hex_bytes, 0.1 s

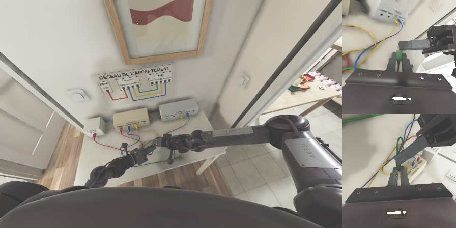R -89 636 284, -68 65 33, -72 -66 -20, 7. L -106 652 259, 72 31 62, 65 -60 -47, 14. Base. Head 5 52. Camera 738, 0 79 61, 100 0 0

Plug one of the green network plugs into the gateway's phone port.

800800800800800800D21800800800800800800FFF800800800800800
